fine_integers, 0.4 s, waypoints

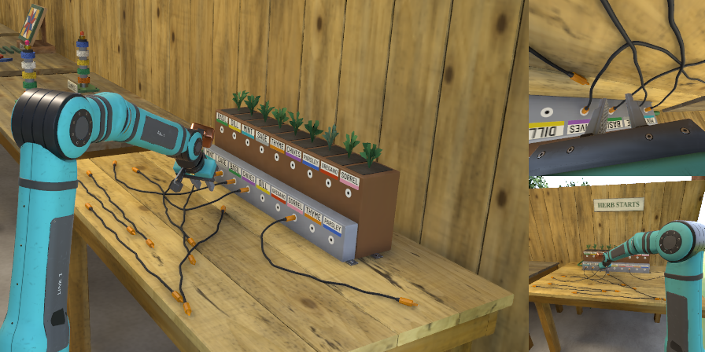R 626 549 887, 47 48 -74, -72 70 0, 30. Base. Camera -48 -1141 1547, 43 84 -32, 90 -44 5
62568,54870,88729,-9477,22394,3653,3038,0,0,0

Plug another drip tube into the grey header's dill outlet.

65195,47547,88525,-13241,21047,5000,3038,-15,0,-4
